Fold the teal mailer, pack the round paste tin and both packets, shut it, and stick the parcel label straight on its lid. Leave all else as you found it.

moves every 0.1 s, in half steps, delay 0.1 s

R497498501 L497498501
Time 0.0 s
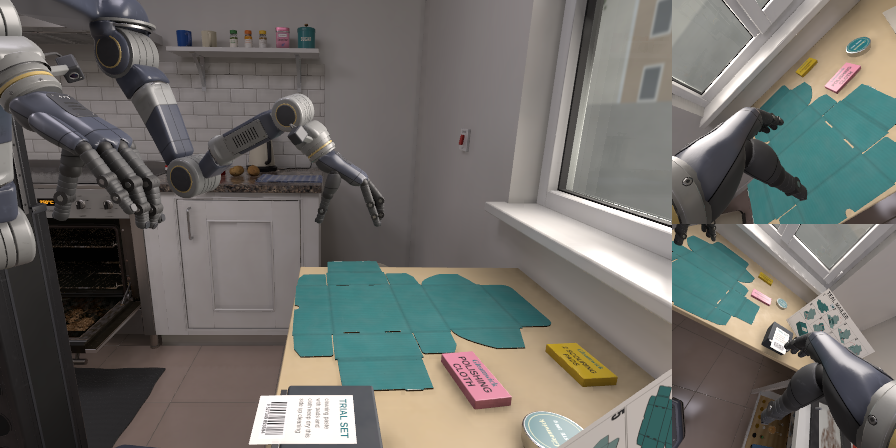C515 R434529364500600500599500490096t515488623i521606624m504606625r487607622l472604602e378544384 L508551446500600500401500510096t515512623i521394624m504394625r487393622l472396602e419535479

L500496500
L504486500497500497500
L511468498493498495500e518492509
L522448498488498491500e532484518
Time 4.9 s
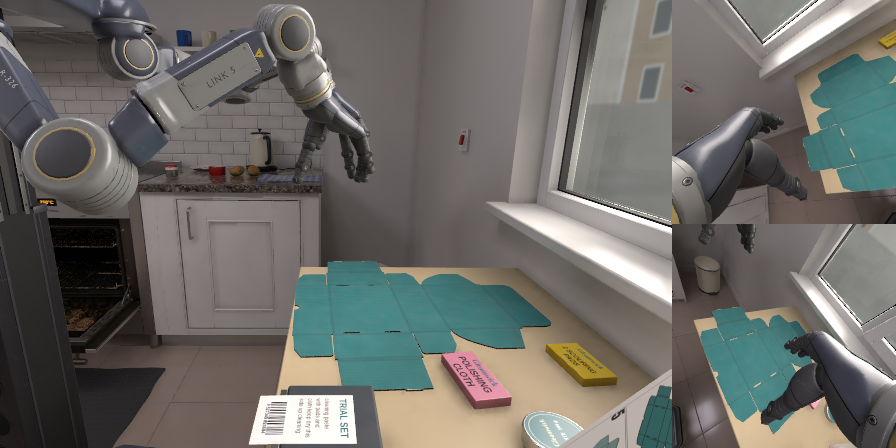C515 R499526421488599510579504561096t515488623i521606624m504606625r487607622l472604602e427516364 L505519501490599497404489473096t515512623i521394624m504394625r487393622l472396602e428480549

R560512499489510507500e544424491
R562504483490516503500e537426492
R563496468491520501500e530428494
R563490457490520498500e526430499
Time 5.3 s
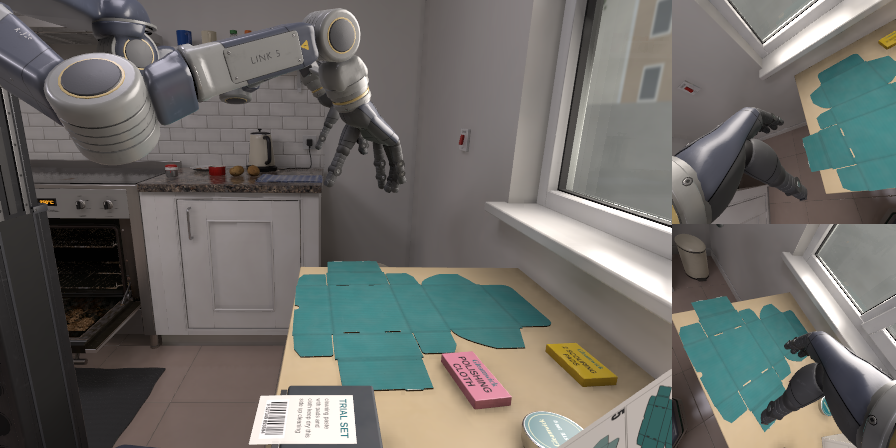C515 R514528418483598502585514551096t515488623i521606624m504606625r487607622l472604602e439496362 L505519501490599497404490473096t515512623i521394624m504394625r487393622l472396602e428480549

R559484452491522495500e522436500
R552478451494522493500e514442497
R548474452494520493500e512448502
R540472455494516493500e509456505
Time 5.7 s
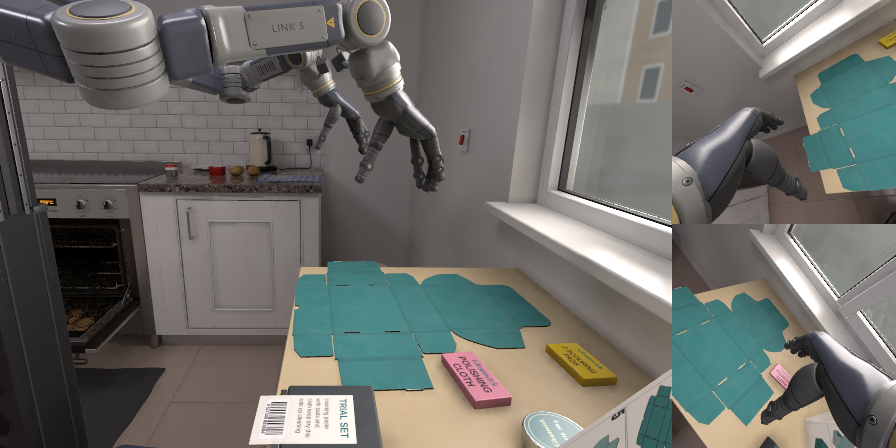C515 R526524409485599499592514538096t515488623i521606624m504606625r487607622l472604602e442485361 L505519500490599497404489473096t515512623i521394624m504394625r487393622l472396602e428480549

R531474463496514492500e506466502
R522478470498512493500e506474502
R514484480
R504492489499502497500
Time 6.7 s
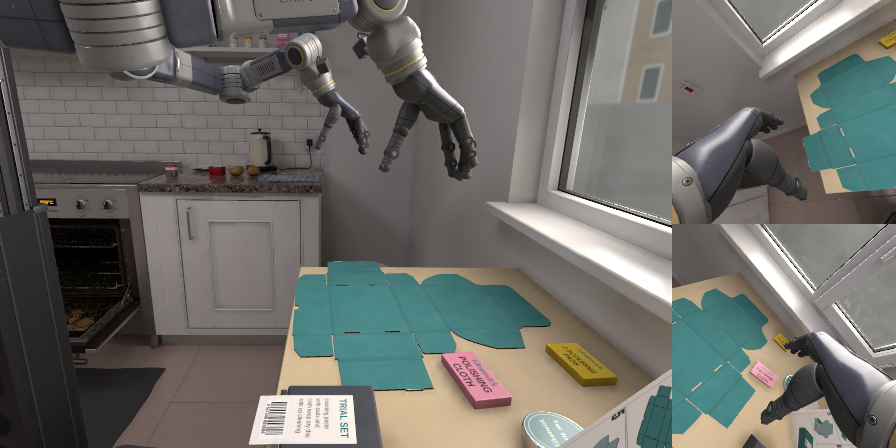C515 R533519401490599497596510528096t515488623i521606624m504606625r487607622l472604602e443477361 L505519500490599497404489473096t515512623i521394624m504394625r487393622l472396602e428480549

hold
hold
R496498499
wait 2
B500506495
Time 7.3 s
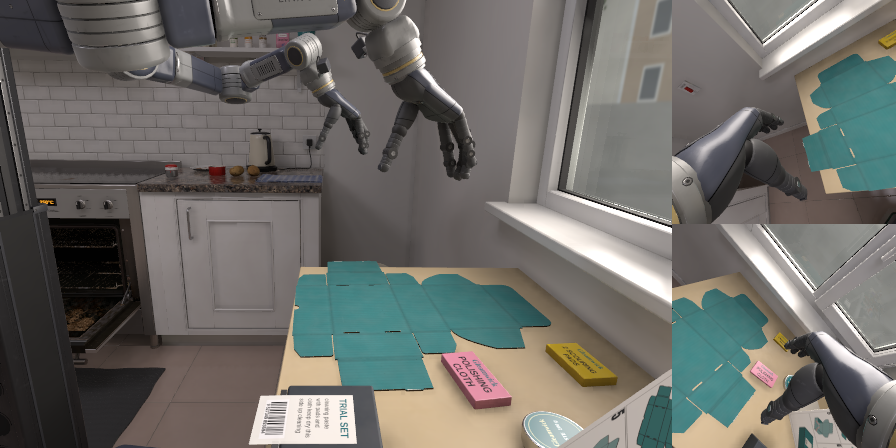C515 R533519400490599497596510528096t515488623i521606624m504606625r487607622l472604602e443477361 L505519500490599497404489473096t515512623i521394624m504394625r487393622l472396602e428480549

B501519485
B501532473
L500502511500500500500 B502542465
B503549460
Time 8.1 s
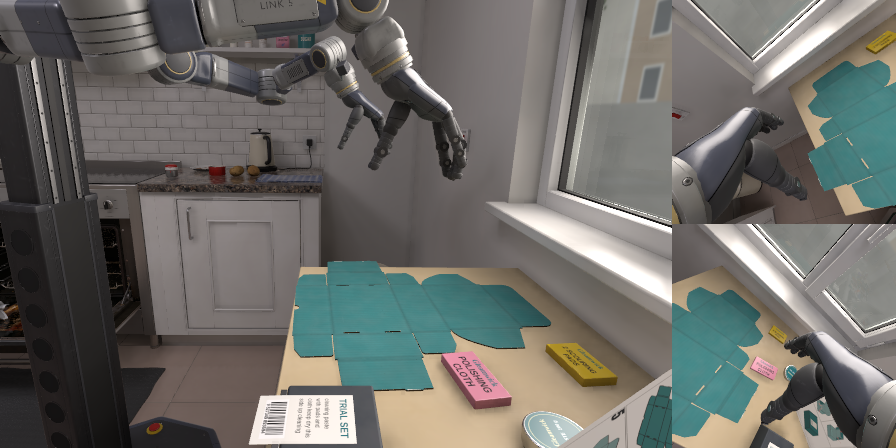C515 R530519401490599499599510510096t515488623i521606624m504606625r487607622l472604602e435477376 L520519505490599499401489490096t515512623i521394624m504394625r487393622l472396602e451480564

B501517485
hold
hold
hold
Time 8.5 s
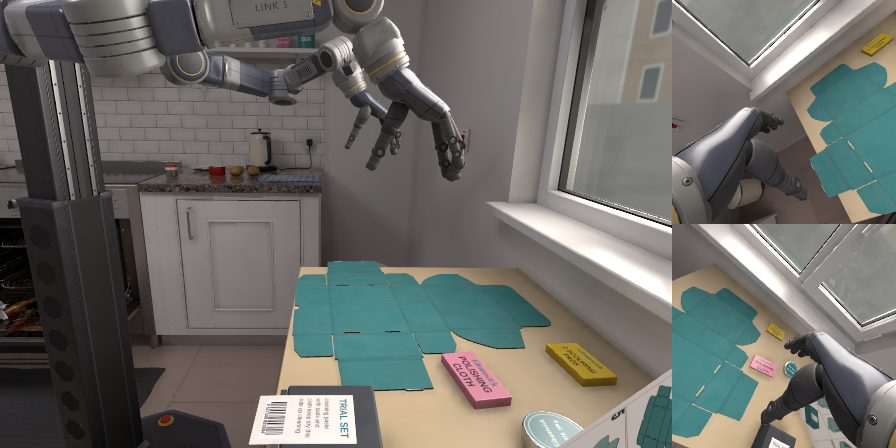C515 R529519400490599500599510507096t515488623i521606624m504606625r487607622l472604602e432477380 L523519503490599499401490494096t515512623i521394624m504394625r487393622l472396602e459480567

hold
hold
hold
hold
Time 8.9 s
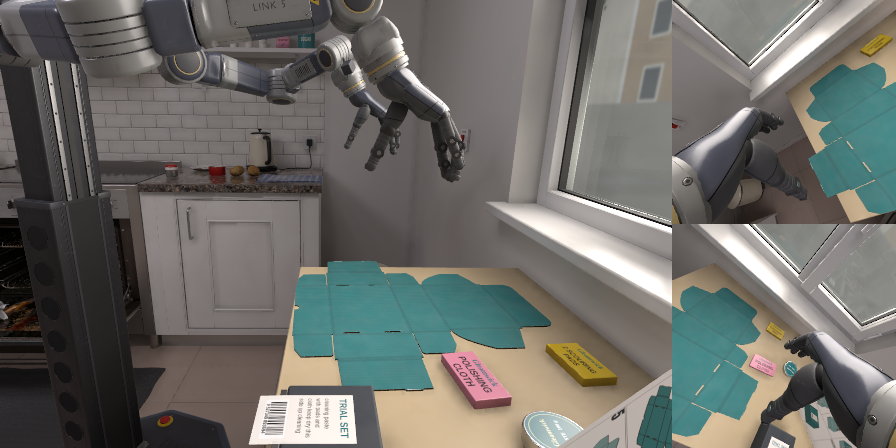C515 R529519400490599500599510506096t515488623i521606624m504606625r487607622l472604602e433477380 L523519503490599499401490494096t515512623i521394624m504394625r487393622l472396602e459480567

hold
hold
hold
R496502500 L496502499
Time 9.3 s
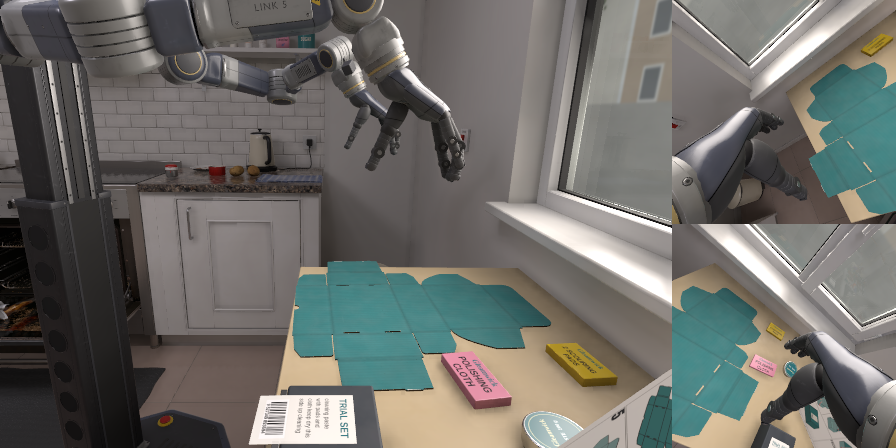C515 R529519400490599499599510506096t515488623i521606624m504606625r487607622l472604602e433477380 L523519504490599499401490494096t515512623i521394624m504394625r487393622l472396602e459480568

R497510501e502512505 L497510501e503512497
R497520501e504522506 L497520501e503522497
R496528499e502532505 L498528499e503532497
R496536499e502538505 L498536499e503538497
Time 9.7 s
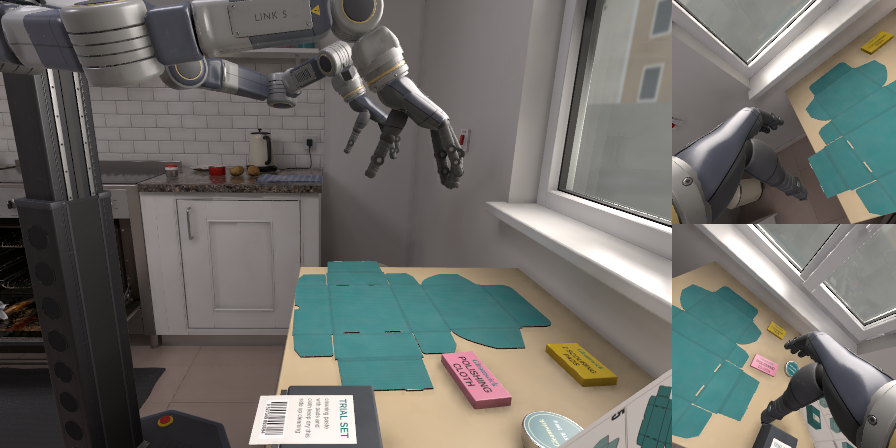C515 R529522400490599499599510506096t515488623i521606624m504606625r487607622l472604602e433480380 L523523504490599499401490494096t515512623i521394624m504394625r487393622l472396602e459483568

R496546499e502546505 L496544499e503546497
R496550499e502548505 L496550499e501550496
R496550500e502546505 L496550499e501548496
R496544500e502542505 L498544499e501544496
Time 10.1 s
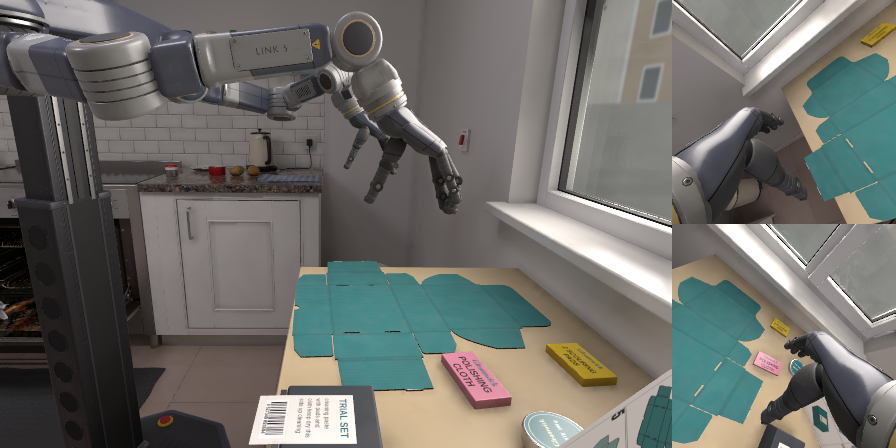C515 R529534400490599499599510506096t515488623i521606624m504606625r487607622l472604602e433491380 L523535504490599499401490494096t515512623i521394624m504394625r487393622l472396602e458495568

R496534499e502536505 L498534499e503536497
R496534499e502536505 L496534499e503536497
R496536499e502536505 L496534499e503536497
R496536500e502536505 L496534499e503536497
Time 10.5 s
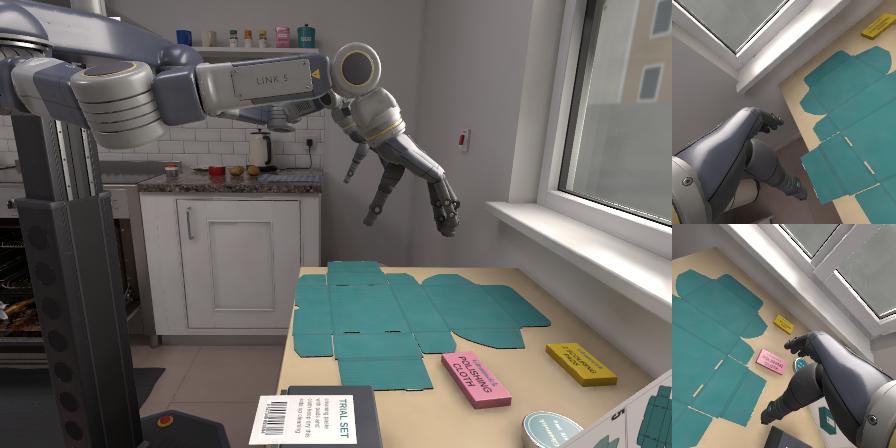C515 R529543400490599499599510506096t515488623i521606624m504606625r487607622l472604602e432500380 L523543504490599499401490494096t515512623i521394624m504394625r487393622l472396602e458503567

R496532500e502534505 L498532499e503534497
R496528499e502532505 L498530499e503532497
R496530499e502532505 L498530499e503534497
R496532499e502532505 L496530499e503534497
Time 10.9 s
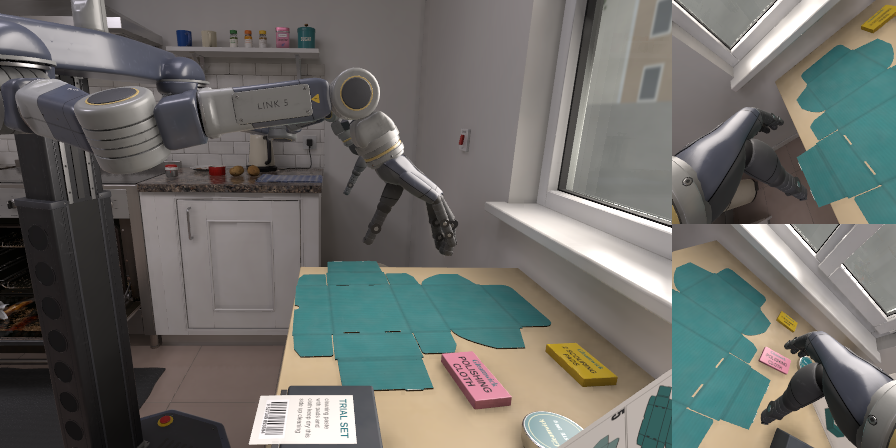C515 R529549400490599499599510506096t515488623i521606624m504606625r487607622l472604602e432505380 L523549504490599499401490494096t515512623i521394624m504394625r487393622l472396602e458509567

R497530501e502530505 L496530499e503532497
R498532499e502532505 L496532499e503534497
R496534499e502536505 L498534499e503536497
R496534499e502536505 L498534499e503536497
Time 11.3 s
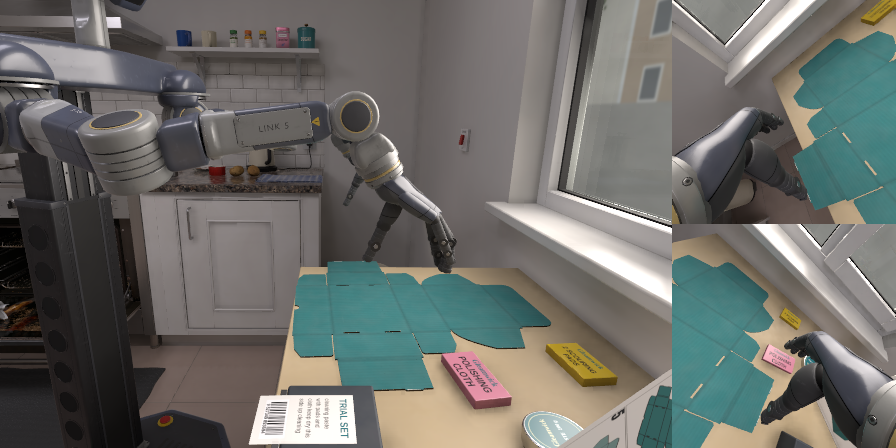C515 R529557400490599499599510506096t515488623i521606624m504606625r487607622l472604602e433514380 L523558504490599499401490494096t515512623i521394624m504394625r487393622l472396602e458518567

R496534500e503536503 L498534499e503536497
R496538500e502540505 L496536500e503540499
R496538499e502540505 L496538500e501540498
R498532499e502534505 L498532499e503534497
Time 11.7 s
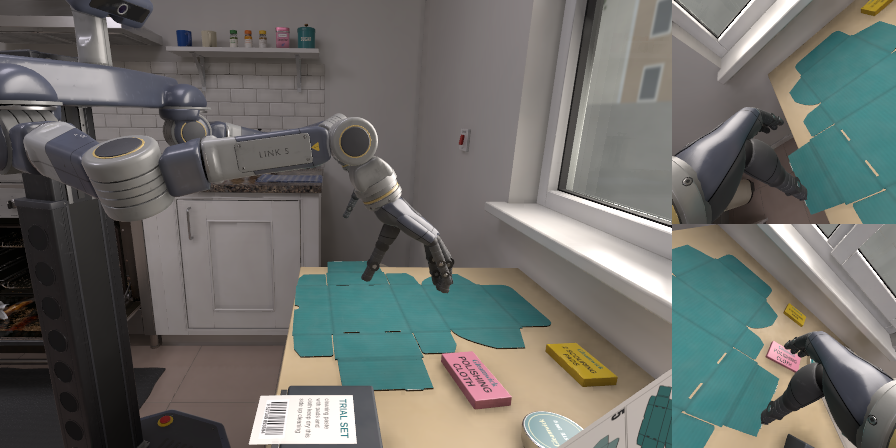C515 R529565400490599499599510506096t515488623i521606624m504606625r487607622l472604602e432521380 L523565504490599499401490494096t515512623i521394624m504394625r487393622l472396602e458524567

R498534499e502536505 L498536499e503536497
R496536500e502538505 L498536499e503540497
R496536500e503536503 L498534499e503538497
R496538499e503538503 L496538499e503540497
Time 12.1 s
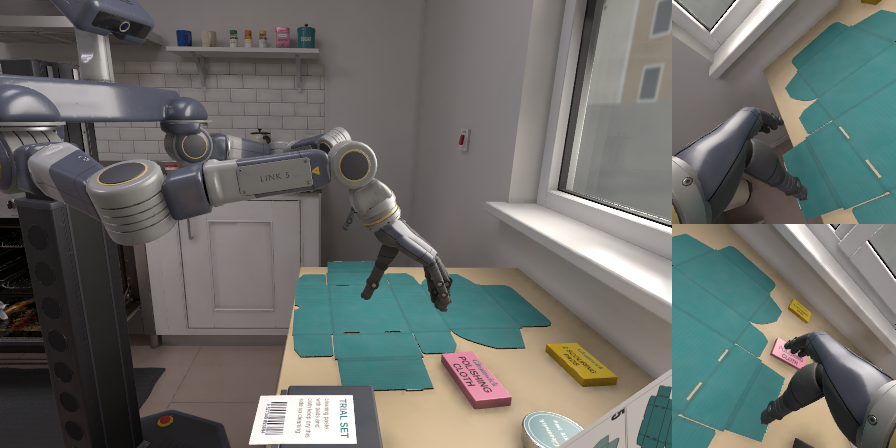C515 R529574400490599499599510507096t515488623i521606624m504606625r487607622l472604602e433531380 L523574504490599499401490494096t515512623i521394624m504394625r487393622l472396602e458534567

R498542499e502542505 L496542499e503542497
R498538499e502542505 L498538499e503542497
R496530499e502538505 L498530499e503538497
R496522499e503528503 L498520499e503528497
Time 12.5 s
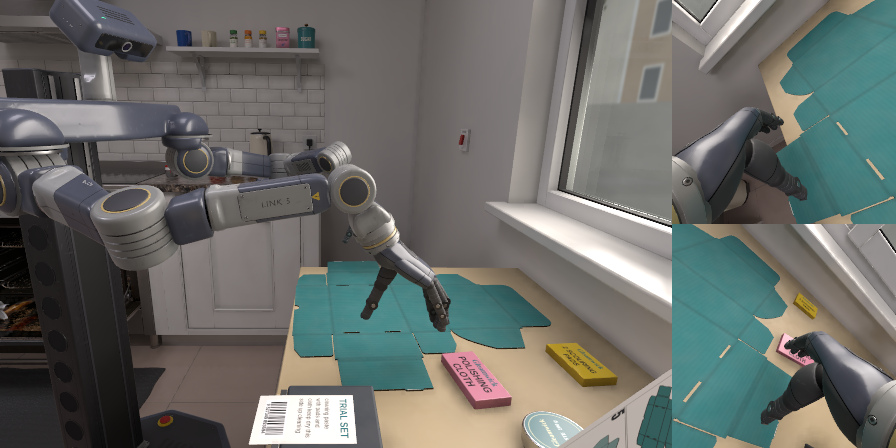C515 R529581400490599499599510506096t515488623i521606624m504606625r487607622l472604602e433538380 L523582504490599499401490494096t515512623i521394624m504394625r487393622l472396602e458541567

R496514500e503516503 L498512499
hold
R498498499
hold
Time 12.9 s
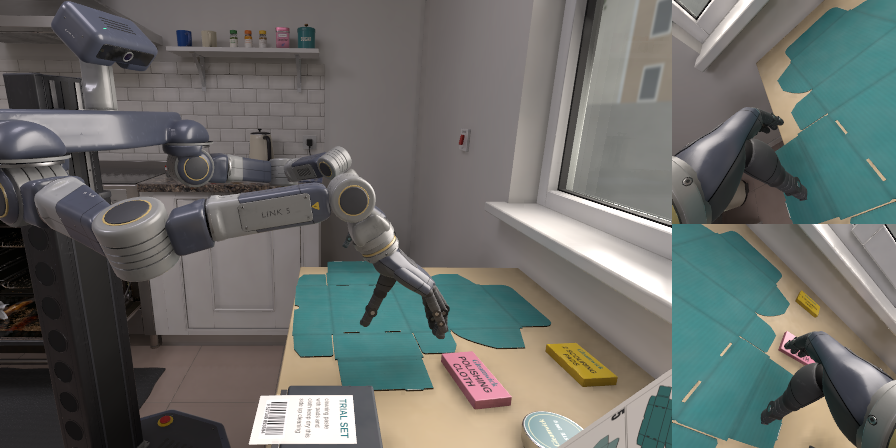C515 R529584400490599499599510506096t515488623i521606624m504606625r487607622l472604602e433542380 L523584504490599499401490494096t515512623i521394624m504394625r487393622l472396602e459545567

hold
hold
R495526502 L492524499
R492552505 L487550500
R492562504 L489560500
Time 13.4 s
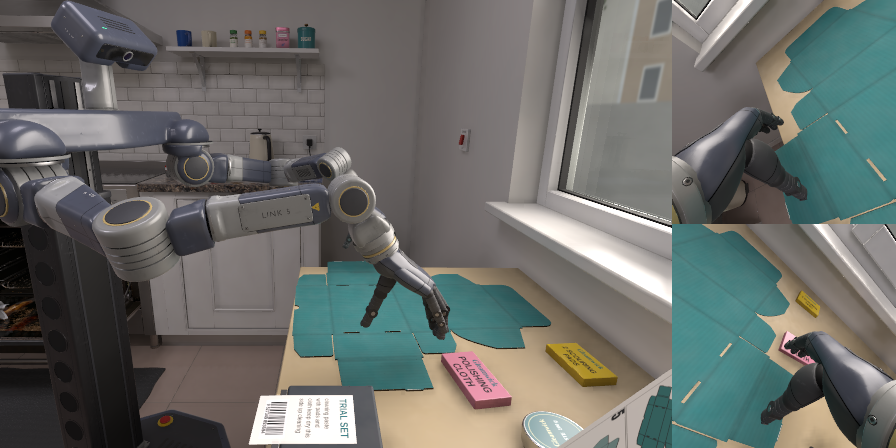C515 R529586400490599499599510507096t515488623i521606624m504606625r487607622l472604602e433543380 L523586504490599499401490494096t515512623i521394624m504394625r487393622l472396602e458546568

R495556502 L494556498e494526500
R496542500 L497542497
R496526500 L496524499
R496510499 L496510499
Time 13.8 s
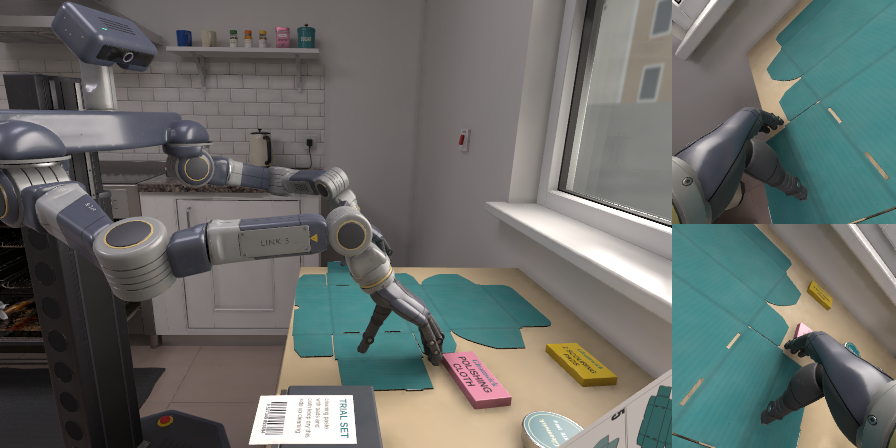C515 R528598401490599499599510507096t515488623i521606624m504606625r487607622l472604602e431549381 L522598503490599499401490494096t515512623i521394624m504394625r487393622l472396602e456552568

hold
R498508499
L498508499
hold
R493502502 L494502498
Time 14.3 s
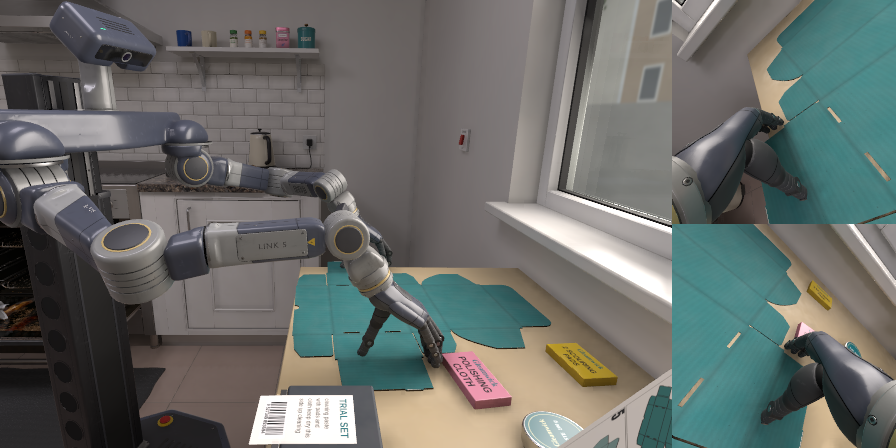C515 R528598401491600499599509506096t515488623i521606624m504606625r487607622l472604602e431550380 L522598503492600500401492494096t515512623i521394624m504394625r487393622l472396602e456553568

R486498503 L489498496
R473498505 L476498495m500500501
R457498507499502502500m501498501e479504471 L462498499
R444498507e471508463 L452500503499502502500m501503501
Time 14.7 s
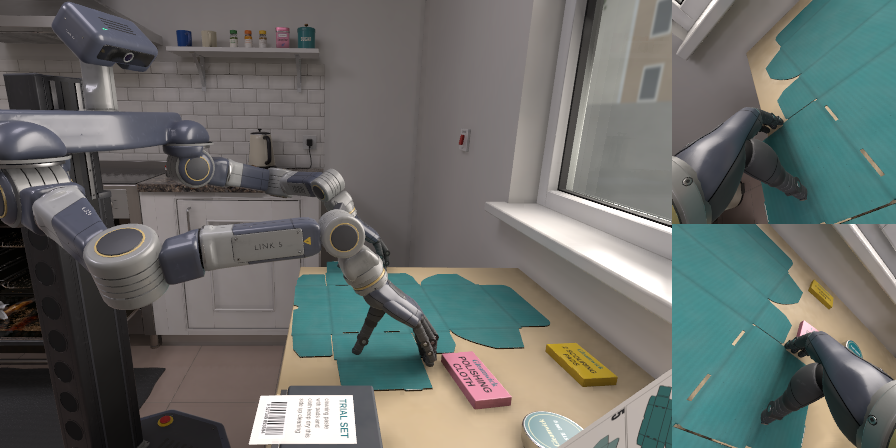C515 R525598402491600499599509506096t515488623i521607624m504608625r487607622l472604602e429551378 L519598503491600499401491494096t515512623i521394624m504391625r487393622l472396602e456553568

R438500507501502503500e467510462 L449500506499504502500
R435500508501504503500m500498501 L446500508
R435500508 L444500507501502503500m500503501
R436502506501502503500m500497501 L446500508501504503500m500503501e476504519
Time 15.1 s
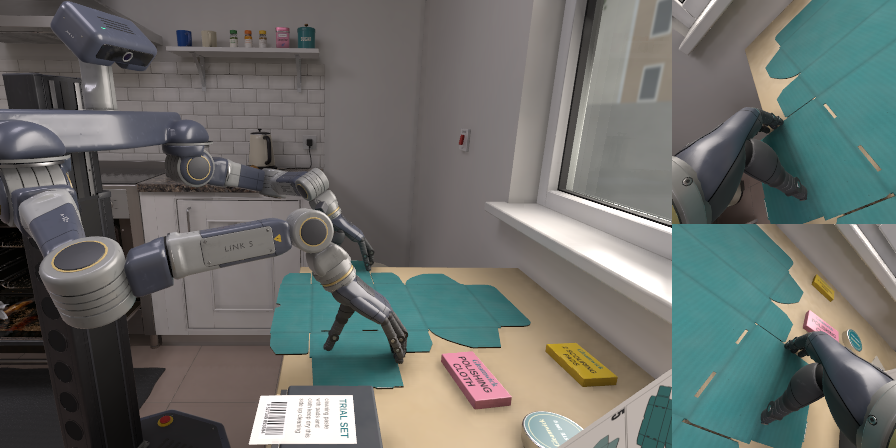C515 R512598404491600499599509504096t515488623i521606624m504608625r487607622l472604602e421553369 L508598504491600499401491496096t515512623i521394624m505392625r487393622l472396602e450555573

R438502505501502503500 L449500506m500503501e478498519
R447502506499502502500m500496500 L456500505499502502500
R457502505499502502500m500496500 L466500506m499504500
R478498500 L483498506
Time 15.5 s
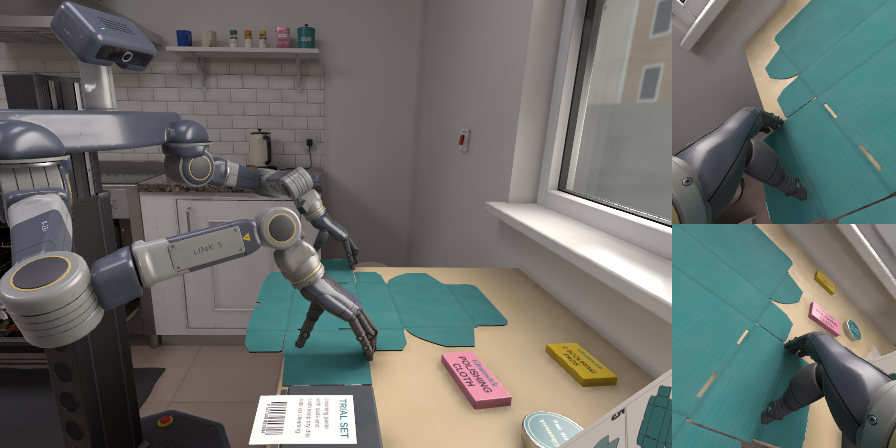C515 R500598405491600499600509502096t515488623i521606624m504606625r487607622l472604602e413556363 L498598506490600500400490498096t515512623i521394624m505393626r487393622l472396602e445555577

R498488495 L500488506
R507458492 L508456507m499500500
R509432493m500501500e517458500 L508432507m500498500
R504448495m500502500 L502448505
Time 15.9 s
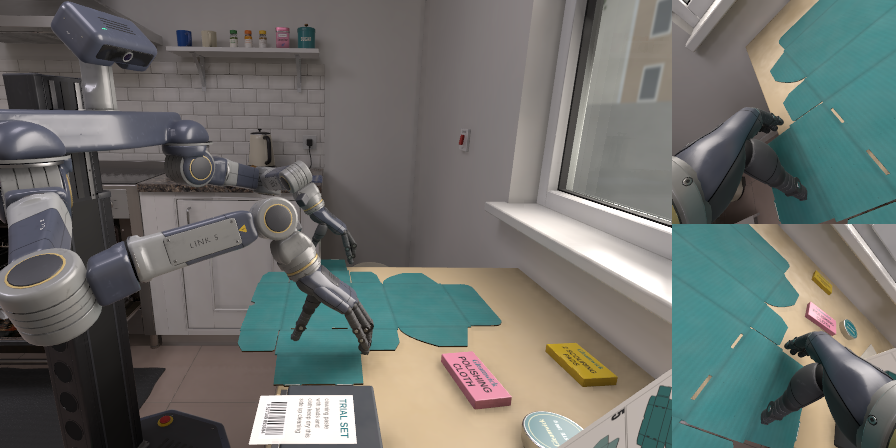C515 R500592404490599500599510502096t515488623i521606624m504604626r487607622l472604602e413555362 L498592508490599500401490498096t515512623i521394624m503396626r487393622l472396602e444554578

R498480499 Lm501498500
hold
hold
hold
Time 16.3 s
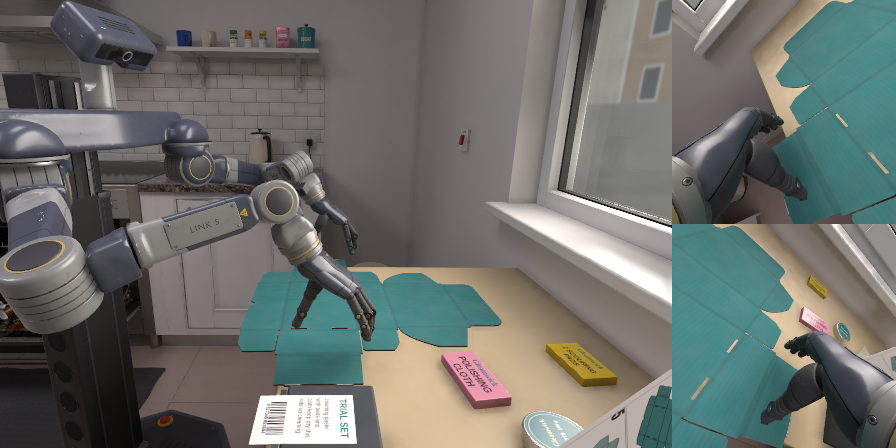C515 R500588404490599500599510502096t515488623i521606624m504606626r487607622l472604602e414551362 L498588508489599500401489498096t515512623i521394624m504394626r487393622l472396602e445550578

hold
R498498499
R500500500 L496498499
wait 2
R498498499 L497498501
